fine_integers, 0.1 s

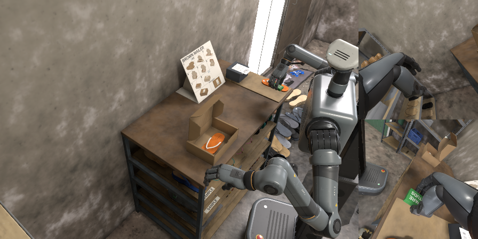R 262 -504 107, 0 0 -100, 45 89 0, 36, tips 17 18 123, 26 70 124, 6 71 124, -15 70 121. L 397 481 334, 42 -4 -91, -90 8 -42, 46, tips 17 -16 124, 26 -78 125, 6 -78 125, -15 -78 121. Base. Camera 296 1144 1249, 26 -69 -68, -94 -35 0
26232,-50401,10749,7241,30554,-2,3607,1699,1787,12350,2564,7013,12434,560,7074,12429,-1459,6957,12143,39706,48087,33437,-19034,20773,-4647,4588,1682,-1583,12377,2640,-7818,12457,560,-7824,12467,-1539,-7816,12071,0,0,0

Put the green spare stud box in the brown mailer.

27811,-46290,13241,8975,30141,111,2130,1699,2787,12150,2564,6513,12334,560,6890,12408,-1454,6792,12118,39719,48120,33423,-19034,20777,-4651,4624,1690,-1556,12413,2607,-7860,12502,560,-7818,12471,-1586,-7831,12075,-3,-1,1
